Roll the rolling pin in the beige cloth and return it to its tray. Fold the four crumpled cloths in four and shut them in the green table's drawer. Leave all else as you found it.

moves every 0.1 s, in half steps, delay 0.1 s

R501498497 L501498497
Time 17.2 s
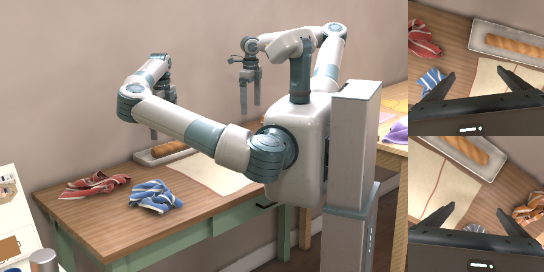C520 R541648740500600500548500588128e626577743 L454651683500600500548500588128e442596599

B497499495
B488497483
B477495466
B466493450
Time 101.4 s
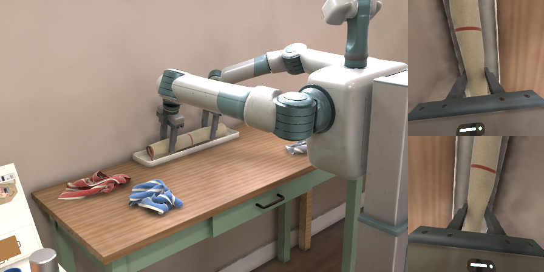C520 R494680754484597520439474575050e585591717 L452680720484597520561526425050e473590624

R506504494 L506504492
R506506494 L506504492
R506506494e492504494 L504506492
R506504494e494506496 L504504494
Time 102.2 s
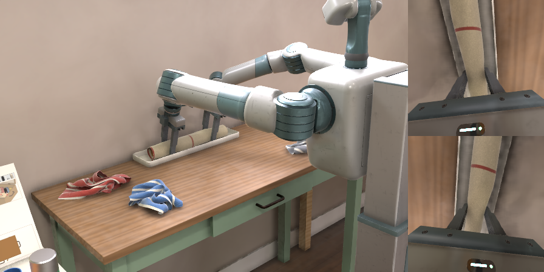C520 R495682753483596520439474575050e586591718 L453682718483596521561527425050e472590623

hold
hold
hold
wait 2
R503496497501500502490 L501498497500498500490
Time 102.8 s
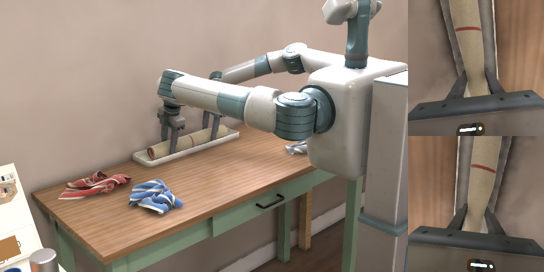C520 R495682753484597520439474575050e585591718 L453682719484597520561526425050e472591623

hold
hold
R502498499
R502500499500502500517 L499498498500500500516
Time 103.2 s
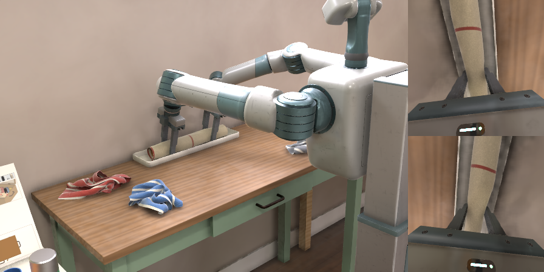C520 R495682753483597520439474575049e586591718 L453682719484597520561526425050e472591623

hold
hold
L504498499
R503496497
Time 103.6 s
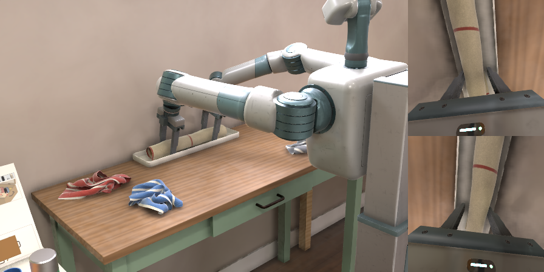C520 R495682753484597520440474575066e586591718 L452682719484597520561526425066e472591623

R503492497 L505492496
R504486494 L504486494
R504476494 L506476492
R508466491 L508466491
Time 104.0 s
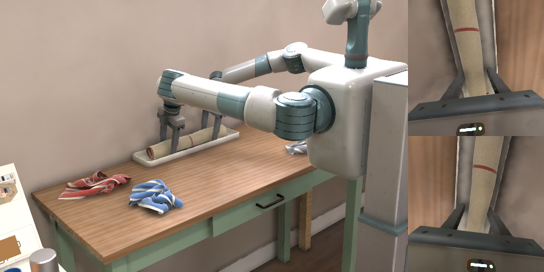C520 R495681753484597520440474575066e586591718 L453681718484597520561526425066e472590623

R509454489 L509456489
R513446487 L510446486
R512438486 L512438486
R512438486 L512436486
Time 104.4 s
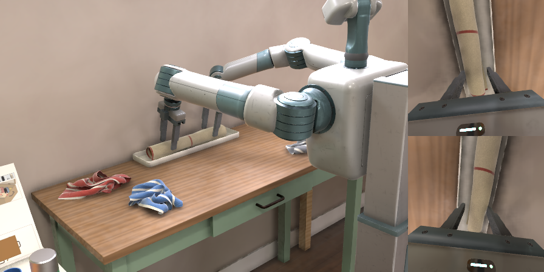C520 R496674752483597520440474575066e588586719 L454674717484597520561526425066e471586621

R509454489 L511454488e501474496
R506472494 L506472492
hold
hold
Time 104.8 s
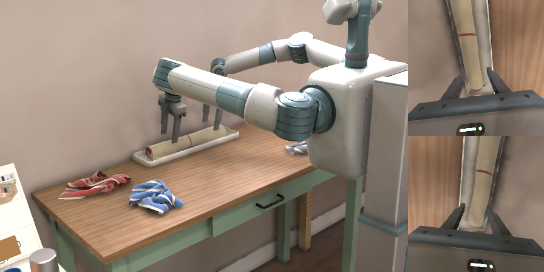C520 R498667750483597520440474575066e590581720 L455667715484597520561526425066e470581619

hold
hold
hold
hold
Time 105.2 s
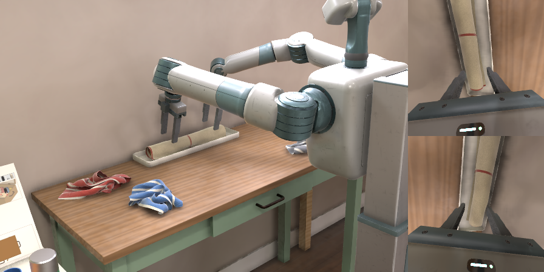C520 R498667750484597520440474575066e590581720 L455667715484597520561526425066e470580619

R503498497 L501496496500498500503
R511492494500504500500e497498499 L499490485500492500500
R520486489497508499497e504486499 L496478470501486496504
R534474481493516498500 L493462447500476494500
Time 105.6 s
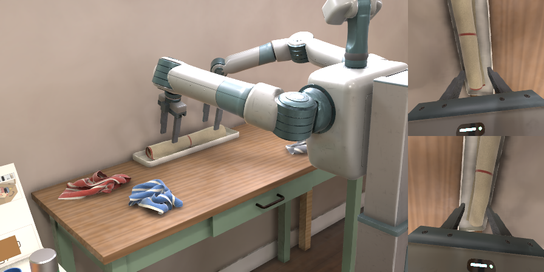C520 R498667750484597520440474576066e591581720 L455667715483597520562526426071e470580618

R543466471491522499500 L491448429499468490503
R550462467489526497500 L490442417498462488500
R554462465489526497500 L490444413498458486503
R554464465489526497500 L488448413498458486500e475462443
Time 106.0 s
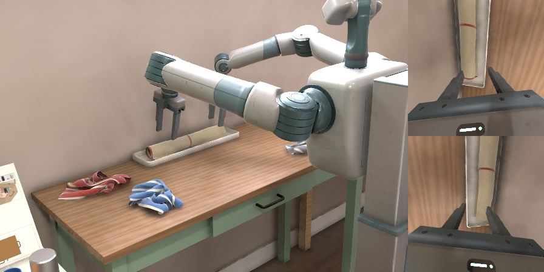C520 R505662746487598518450478584063e595575721 L453659704485597517576522438077e465574610

R555466467489526497497 L489454415496458487503
R556470467489526497500e532472508 L489462415496458487500
R556472465489526497500 L489468415496458489500
R558474464491524497500 L487476414497458490500
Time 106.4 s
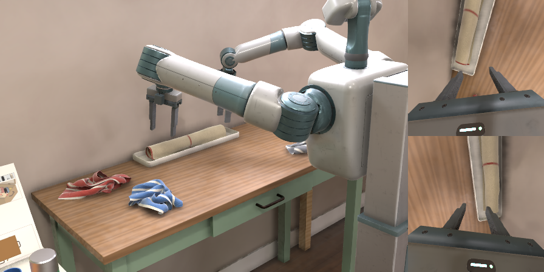C520 R513657741490599513462484591060e602570723 L451652691489599513589515458080e461567600

R555476463492522496497 L485482415498458492505
R555478463492520496500 L485484415498458492500
R555478463493518498500 L485486416498456492500
R555478461493518498500e535474503 L485486416496456493500
